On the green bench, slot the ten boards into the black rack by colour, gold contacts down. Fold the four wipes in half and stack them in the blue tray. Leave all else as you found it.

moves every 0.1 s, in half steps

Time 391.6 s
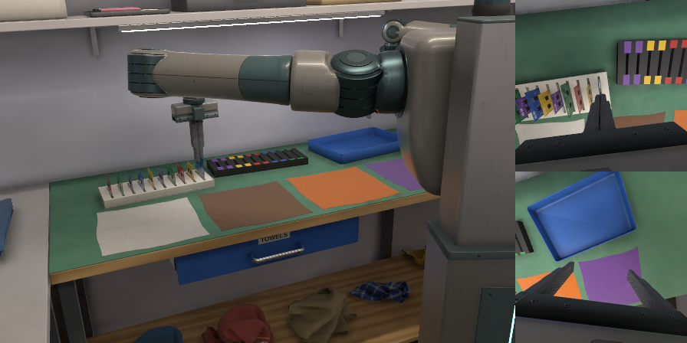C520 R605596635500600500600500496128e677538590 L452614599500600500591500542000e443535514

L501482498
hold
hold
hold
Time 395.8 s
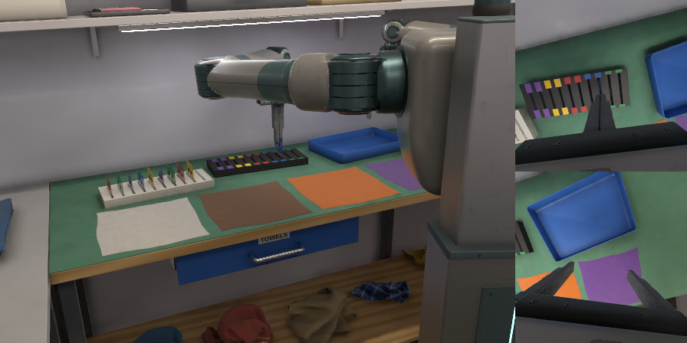C520 R605596635500600500600500496128e677538590 L514613640500600500595500530000e472547565

hold
hold
hold
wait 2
L501500498
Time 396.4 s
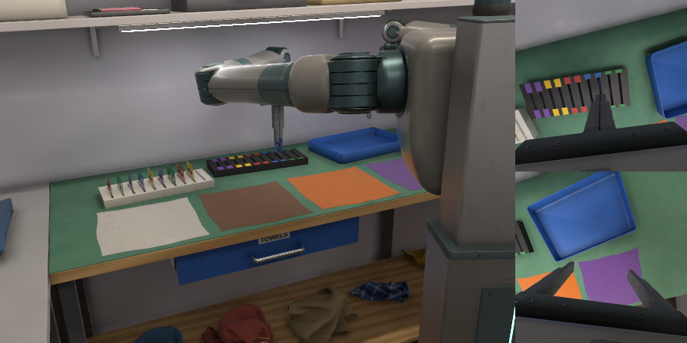C520 R605596635500600500600500496128e677538590 L514613640500600500595500530000e473551565

L500504500498500499500
L498508499
L501510498
L501510498
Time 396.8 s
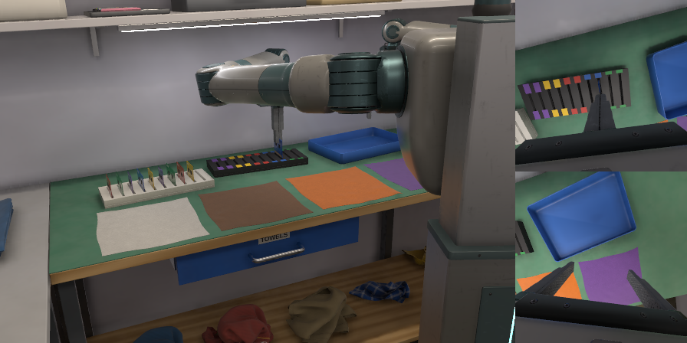C520 R605596635500600500600500496128e677538590 L513615640500600499595500530000e473551565

L501510498
L501510498
L502512497
L502512497
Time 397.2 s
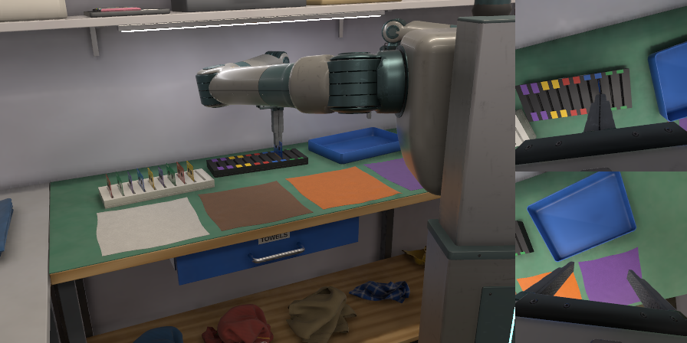C520 R605596635500600500600500496128e677538590 L513617640500600499595500530000e473552565

L502512497
L501510498
L501510498
L501510498
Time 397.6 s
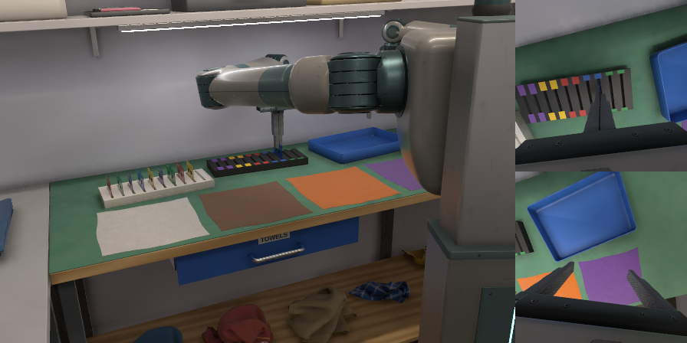C520 R605596635500600500600500496128e677538590 L513619640500600499595500530000e473553565

L502510497
hold
L501498498
hold
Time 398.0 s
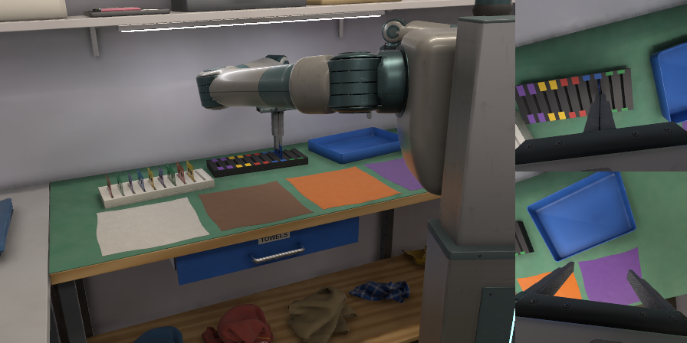C520 R605596635500600500600500496128e676538590 L513619640500600500595500530000e473554565

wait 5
L502500497
L502502497
L502504497
L502506497
L502508497
L502510497
